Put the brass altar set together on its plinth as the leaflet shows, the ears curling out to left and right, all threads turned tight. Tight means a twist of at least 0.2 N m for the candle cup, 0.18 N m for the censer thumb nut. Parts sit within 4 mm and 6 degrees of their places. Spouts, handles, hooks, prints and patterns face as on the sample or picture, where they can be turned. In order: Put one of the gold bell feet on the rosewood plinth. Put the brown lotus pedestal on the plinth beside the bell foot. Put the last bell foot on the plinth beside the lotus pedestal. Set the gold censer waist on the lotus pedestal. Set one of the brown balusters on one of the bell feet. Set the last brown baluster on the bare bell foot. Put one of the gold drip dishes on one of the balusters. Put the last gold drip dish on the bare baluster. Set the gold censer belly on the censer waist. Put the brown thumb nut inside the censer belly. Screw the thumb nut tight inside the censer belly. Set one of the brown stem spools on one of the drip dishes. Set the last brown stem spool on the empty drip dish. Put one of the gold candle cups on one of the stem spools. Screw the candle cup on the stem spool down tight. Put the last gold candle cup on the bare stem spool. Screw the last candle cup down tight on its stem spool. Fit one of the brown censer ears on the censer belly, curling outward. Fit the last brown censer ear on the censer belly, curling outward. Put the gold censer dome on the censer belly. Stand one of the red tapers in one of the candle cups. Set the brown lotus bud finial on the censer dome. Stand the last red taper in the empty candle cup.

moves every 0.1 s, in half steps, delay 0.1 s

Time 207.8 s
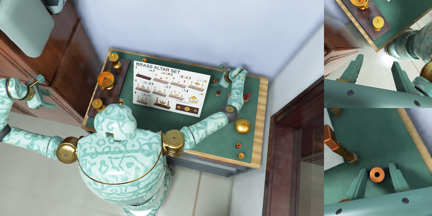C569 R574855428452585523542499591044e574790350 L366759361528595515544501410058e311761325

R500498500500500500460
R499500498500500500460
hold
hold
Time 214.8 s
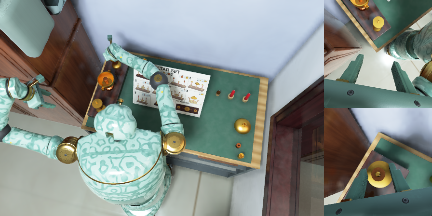C569 R418817458475585547588500547044e490772389 L366759361528595515544501410058e311761325

R527410478500498500500
R541412469498496501500
R557422458498496501500
R567432449498496499500
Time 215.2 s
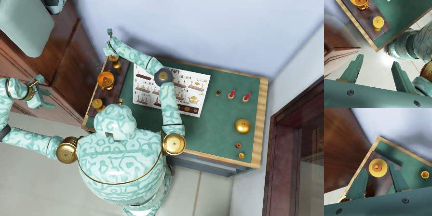C569 R425797453474585546587500549044e502758388 L366759361528595515544501410058e311761325

R575444445498496499500
R578452443498496499500
R584460441498494499500
R586466442498494499500
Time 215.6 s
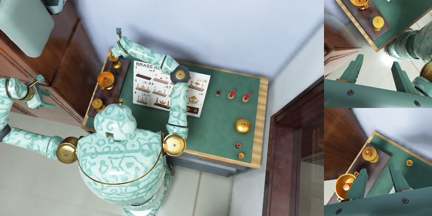C569 R441785441473585545586500551044e522751383 L366759361528595515544501410058e311761325

R588472442496494499500
R590478441496494499500
R593486443497494497500
R593492443497494497500
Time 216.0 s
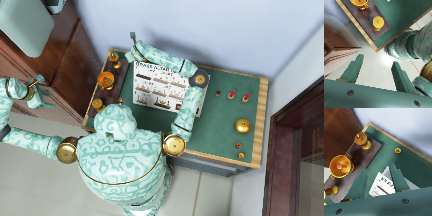C569 R460779429472586542583500555044e542750375 L366759361528595515544501410058e311761325

R593498443496494499500
R595504444496494499500
R595510444497494497500
R593512445497494497500
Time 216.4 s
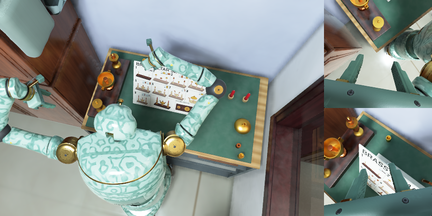C569 R478779418471587540581500558044e556753366 L366759361528595515544501410058e311761325

R591516445496494499500
R593522445496494499500
R593526443497494497500
R591530443497494497500
